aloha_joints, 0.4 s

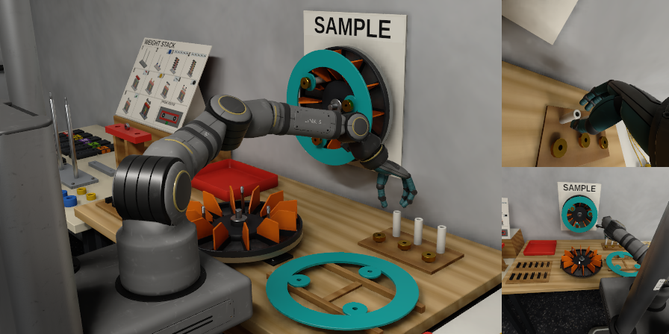R joints -33 77 -62 55 45 41 28, 690 20 892, 0 0 -100, 84 -55 0, 30, tips 13 18 105, 18 61 106, 3 60 105. Torso joints 576. Base. Camera -383 -813 1430, 59 74 -31, 78 -63 -4
[-0.578, 1.342, -1.075, 0.957, 0.792, 0.721, 0.483, 0.37, 0.013, 0.018, 0.105, 0.018, 0.061, 0.106, 0.003, 0.060, 0.105, 0.576, 0.000, 0.000, 0.000]

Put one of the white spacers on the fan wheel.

[-0.557, 1.414, -1.102, 0.913, 0.848, 0.712, 0.494, 0.37, 0.013, 0.018, 0.104, 0.018, 0.060, 0.105, 0.003, 0.060, 0.105, 0.576, 0.000, 0.000, 0.000]
